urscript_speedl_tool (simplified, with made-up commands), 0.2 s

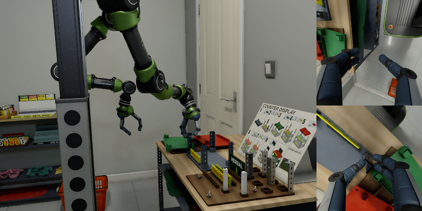R 150 364 1402, -17 97 -15, -83 -5 56, 16, tips 0 -17 146, 12 16 147, -12 16 146. L -143 336 1448, 37 93 4, -92 37 -12, 42, tips 0 30 146, 12 -29 147, -12 -29 147. Base. Camera 474, 0 14 99, 100 3 0

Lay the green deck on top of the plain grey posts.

right: speedl(in_tool([0.024, 0.001, -0.106, 0.01, 0.01, -0.04]), a=5)
right: rq_move(224)
right: set_thumb([0.000, 0.000, 0.000])
right: set_index([0.000, 0.000, 0.000])
right: set_middle([0.000, 0.000, 0.000])
left: speedl(in_tool([0.000, 0.000, 0.000, 0.00, 0.00, 0.00]), a=5)
left: rq_move(170)
left: set_thumb([0.000, 0.000, 0.000])
left: set_index([0.000, 0.000, 0.000])
left: set_middle([0.000, 0.000, 0.000])
set_base([0.000, 0.000, 0.00])
